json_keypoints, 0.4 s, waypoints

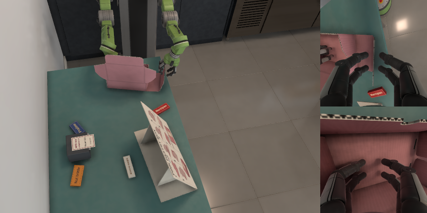R 557 -15 24, 2 30 -95, 3 95 30, 35, tips 18 -25 146, 18 26 146, -18 26 146, -18 -26 146. L 534 241 89, -1 -29 -96, 0 96 -29, 24, tips 19 20 147, 18 -20 147, -18 -20 147, -18 19 146. Base. Camera 1804 252 1428, -60 -1 -80, -8 100 4
{"right": {"points": [554.8, -50.3, 139.0, 555.9, -40.9, 16.3, 557.4, 11.7, 32.7], "thumb": [18.2, -25.5, 145.9], "index": [18.4, 25.7, 146.1], "middle": [-18.4, 26.0, 146.3], "ring": [-18.4, -26.2, 146.5]}, "left": {"points": [534.5, 275.4, 204.3, 533.8, 261.9, 83.1, 533.8, 220.0, 95.7], "thumb": [18.7, 19.9, 146.8], "index": [18.4, -19.8, 146.8], "middle": [-18.4, -19.6, 146.6], "ring": [-18.4, 19.4, 146.1]}, "base": [0.0, 0.0, 0.000]}

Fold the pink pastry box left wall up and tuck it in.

{"right": {"points": [553.2, -52.0, 127.8, 553.6, -45.8, 3.8, 555.1, 15.4, 23.5], "thumb": [19.2, -34.4, 148.8], "index": [18.4, 25.2, 146.1], "middle": [-18.4, 26.3, 145.9], "ring": [-18.4, -30.7, 147.8]}, "left": {"points": [533.9, 267.0, 178.4, 534.1, 253.5, 57.2, 533.9, 211.8, 69.7], "thumb": [18.7, 20.6, 146.5], "index": [18.4, -19.7, 147.0], "middle": [-18.4, -19.6, 146.3], "ring": [-18.4, 19.7, 146.2]}, "base": [0.1, 0.0, 0.000]}
